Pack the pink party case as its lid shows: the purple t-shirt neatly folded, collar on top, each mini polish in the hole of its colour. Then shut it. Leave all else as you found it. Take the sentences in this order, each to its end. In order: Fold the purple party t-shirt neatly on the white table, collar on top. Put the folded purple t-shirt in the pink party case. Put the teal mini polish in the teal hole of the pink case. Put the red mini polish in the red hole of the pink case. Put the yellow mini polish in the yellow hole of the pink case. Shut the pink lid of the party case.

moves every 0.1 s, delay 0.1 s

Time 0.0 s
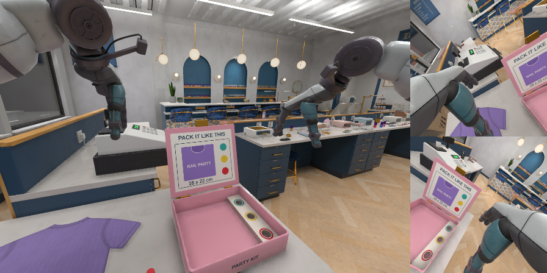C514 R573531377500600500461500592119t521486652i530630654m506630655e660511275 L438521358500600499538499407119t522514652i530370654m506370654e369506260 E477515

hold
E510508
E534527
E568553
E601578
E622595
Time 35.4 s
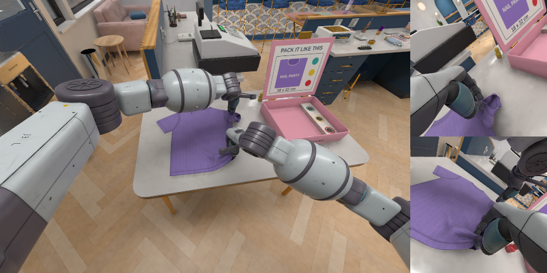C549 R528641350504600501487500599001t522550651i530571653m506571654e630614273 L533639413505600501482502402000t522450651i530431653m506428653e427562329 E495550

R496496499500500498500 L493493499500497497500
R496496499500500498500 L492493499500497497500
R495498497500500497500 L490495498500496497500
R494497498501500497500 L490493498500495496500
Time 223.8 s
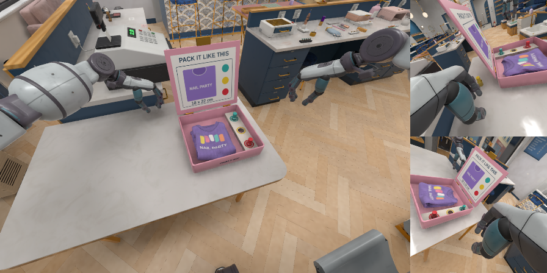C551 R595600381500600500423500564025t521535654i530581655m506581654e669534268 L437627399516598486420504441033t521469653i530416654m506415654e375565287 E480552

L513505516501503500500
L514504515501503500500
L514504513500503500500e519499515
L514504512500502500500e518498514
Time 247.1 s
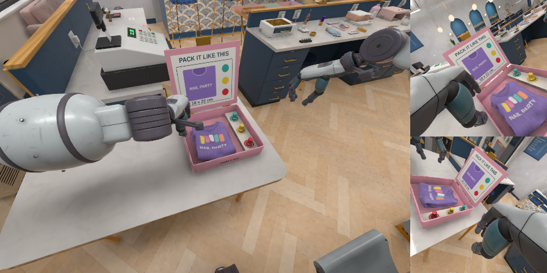C551 R595601381500600500423500564025t521535654i530581655m506581654e669534268 L476604347508597522497522403056t521480653i530404655m506404654e359556271 E480552

L464494485502506501500i500498500e469488455
L464494486502506501500t500503500i500498500m500498500e471489453
L466495486502506501500e474490453
L466495487502505501500t500502500i500498500m500498500e477490453
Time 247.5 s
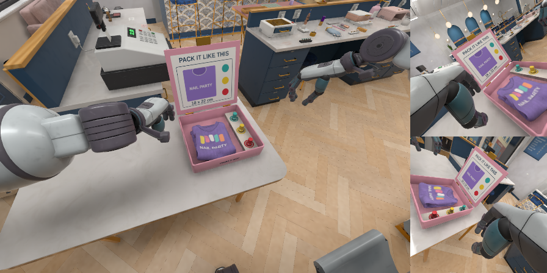C551 R595600381500600500423500564025t521535654i530581655m506581654e669534268 L460601341508596525487526404061t521483653i530401654m506401654e347552252 E480552

L468496487501505501500e480490455
L469496488501505500500t500502500i500498500m500498500e482490455
L470497489501505500500e485490456
L471497489502505501500i500498500m500498500e487491457
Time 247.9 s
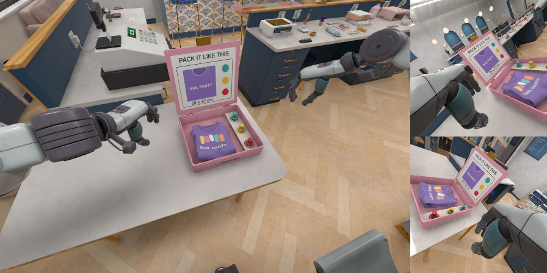C551 R595600381500600500423500564025t521535654i530581655m506581654e669534268 L448599336509596527481528406064t521485653i530400654m506399654e339548234 E480552

L472497489502504501500e490491460
L474499489501504500500t501502500i500498500
L476498491501504500500i500499500
L478499492501504500500i500499500m500499500
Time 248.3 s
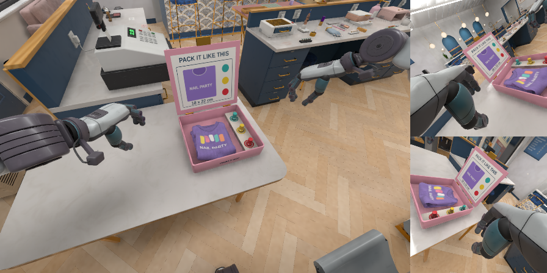C551 R595600381500600500423500564025t521535654i530581655m506581654e669534268 L437598332509595529474530408067t521486653i530398654m506398654e336545218 E480552

L480499493501503501500t500501500
L485499495
L493500497500501500500
L498500500
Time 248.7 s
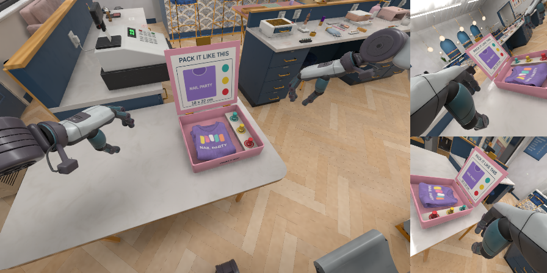C551 R595600381500600500423500564025t521535654i530581655m506581654e670534268 L430598329509595529471531410069t521487653i530397654m506397654e335543210 E480552

hold
hold
B499500500
B491500500
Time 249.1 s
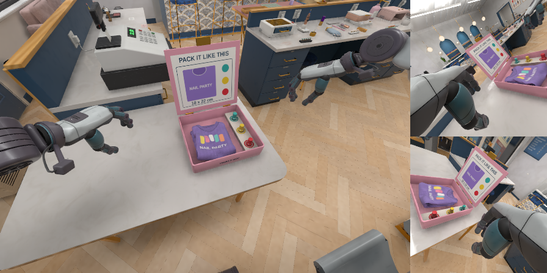C551 R595600381500600500423500564025t521535654i530581655m506581654e669534268 L430598329510595529470531410069t521487653i530397654m506397654e335543210 E480552

L500500499 B476500500
R501499498501500500500 B460500500
B448500500
B445500500
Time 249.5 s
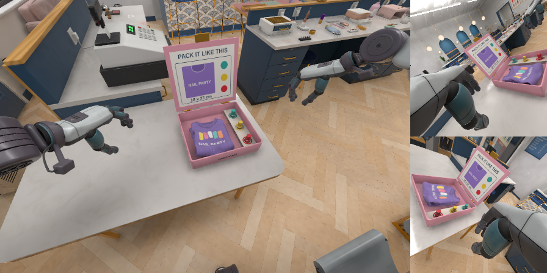C552 R595601381500600500423500564025t521535654i530581655m506581654e671534264 L430599329510595529470530409069t521487653i530397654m506397654e336543205 E480552

B451500500
B465500500
B483500500
hold
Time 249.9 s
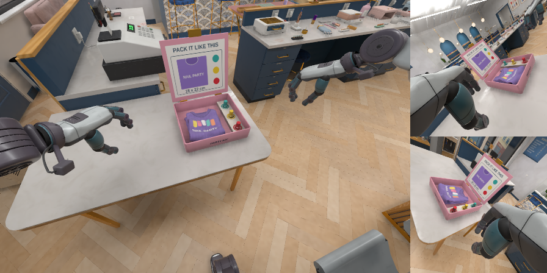C551 R595600382500600501423499564025t521535654i530581655m506581654e669534270 L430598329509595530470531410069t521487653i530397654m506397654e334544211 E480552

hold
hold
hold
hold
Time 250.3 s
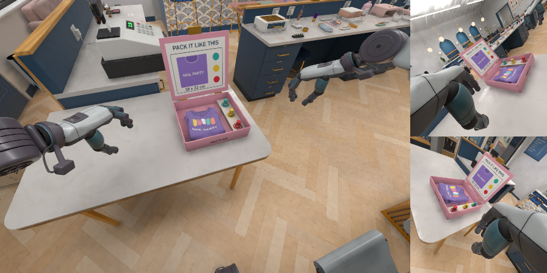C551 R595601381500600500423500564025t521535654i530581655m506581654e670534267 L430598329510595529470531410069t521487653i530397654m506397654e335543209 E480552

hold
hold
hold
hold
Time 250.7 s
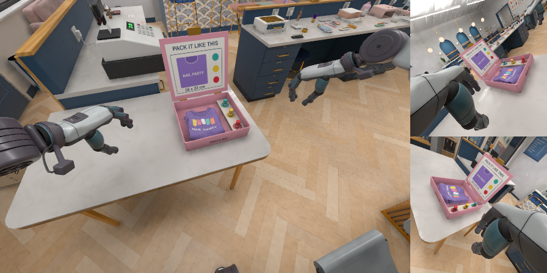C551 R595601381500600500423500564025t521535654i530581655m506581654e669534268 L430598329510595529470531410069t521487653i530397654m506397654e335543210 E480552

hold
R498494503500501501500
R494488507500502501500t500499500i500501500m500501501
R491484510500503502500m500501501
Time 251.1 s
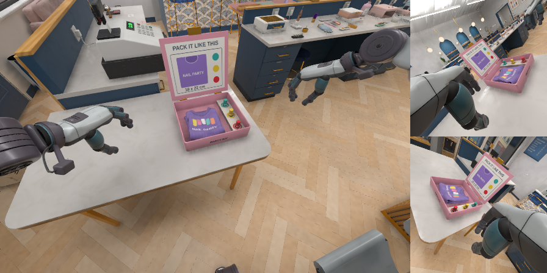C551 R594599382499600500424499565025t521535654i530581655m506581654e669534269 L430598329510595529470531410069t521487653i530397654m506397654e334543210 E480552

R490483511500503502500m500501500
R490482511499503502500i500501500
R488481512499503502500
R487480513500504503500t500499500i500501500m500502500
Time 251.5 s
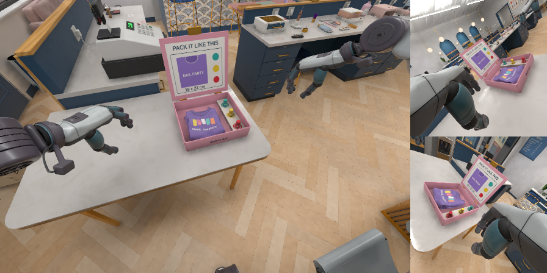C551 R590591387496600499427498569027t521534654i530582655m506582654e668534273 L430598329510595529470531410069t521487653i530397654m506397654e335543210 E480552

R486480514500504503500m500501500
R484479515500505503500t500498500i500501500m500502500
R483478515499505503500t500499500m500501500
R481478516500504503500t500498500i500502500m500502500
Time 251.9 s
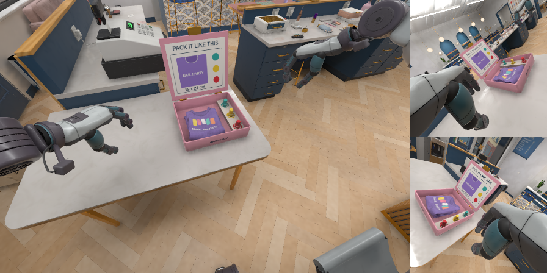C551 R584584392492600499431495573030t521533654i530583655m506583654e666535280 L430598329510595529470531410069t521487653i530397654m506397654e335543210 E480552

R480478517500504503500t500499500i500501500m500501500
R478478518500505503500t500498500i500502500m500502500
R478477518499506503500t500499500i500501500m500501500
R476478519499505503500t500498500i500502500m500502500
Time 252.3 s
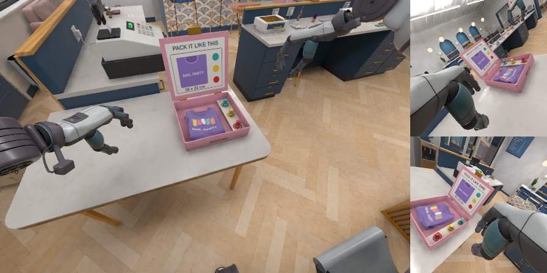C551 R576575399488599499437493577033t521531654i530585655m506585655e662535289 L430598329510595529470531410069t521487653i530397654m506397654e335543210 E480552

R474478520499505504500t500499500i500501500m500501500
R472477520499505504500t500498500i500502500m500502500
R470475521499505503500t501499500i500500499m501500500
R467475522499505503500t501498500i500502500m500501500e482495530
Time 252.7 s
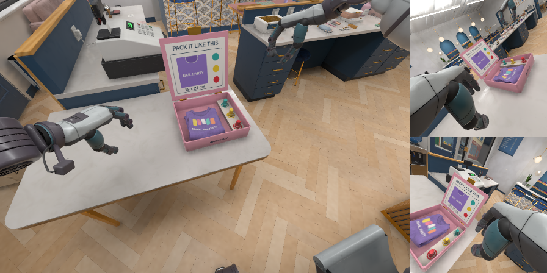C551 R565565407483598498443492581036t521530654i530586655m506587655e656536300 L430598329510595529470531410069t521487653i530397654m506397654e335543210 E480552

R465475522499506503500t500499500i500501500
R463475522499506503500t500498500i500502500m500502500
R462478522498505503500t500499500m500501500
R461479523499505503500t500498500i500502500m500502500
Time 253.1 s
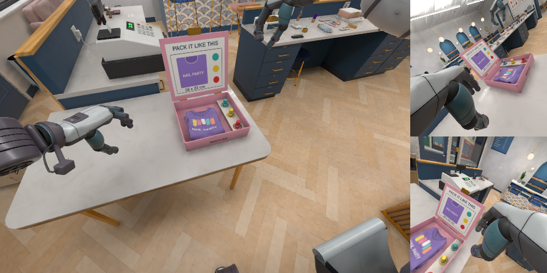C551 R550555416479598497449492586039t521528654i530588655m506588655e646534314 L430598329510595529470531410069t521487653i530397654m506397654e335543210 E480552

R461480523499506503500t500499500i500501500m500501500
R461483521499506503500t500498500i500502500m500502500
R462487521499505503500i500501500m500501500e473493526
R463492520499505503500t500498500i500502500m500502500e473493524
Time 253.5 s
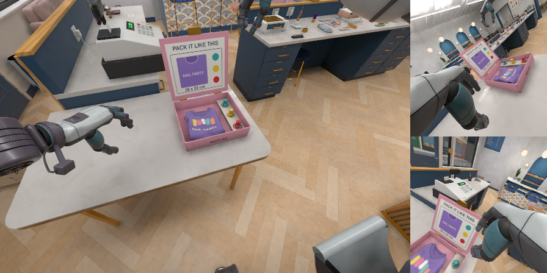C551 R534547425474596496456492590042t521527654i530589654m506590655e634531326 L430598329510595529470531410069t521487653i530397654m506397654e335543210 E480552

R464495520499505503500m500501500e473495523
R464497519499505503500e472497522
R464501518499504502500e472498521
R463498518499503502500e471496520
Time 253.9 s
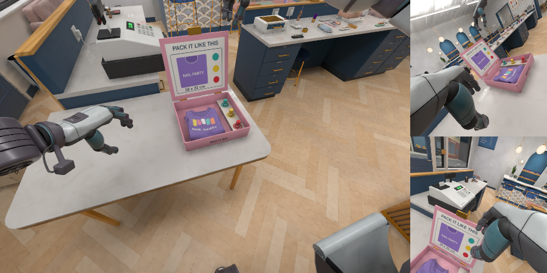C551 R519546433470595495463493593045t521526654i530591654m506591655e623530336 L430599329510595529470531410069t521487653i530397654m506397654e335543210 E480552

R464502517499503501500
R466498516499503502500
R469499514499503502500
R475501513499503502500
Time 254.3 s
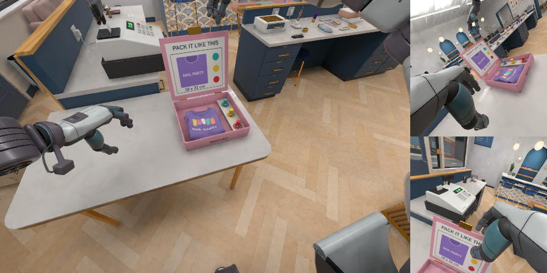C551 R505545439467594494467494594045t521526654i530591654m506591655e611528343 L430598329510595529470531410069t521487653i530397654m506397654e335543210 E480552

R479501512500503501500
R484501511
R487502509
R489503508
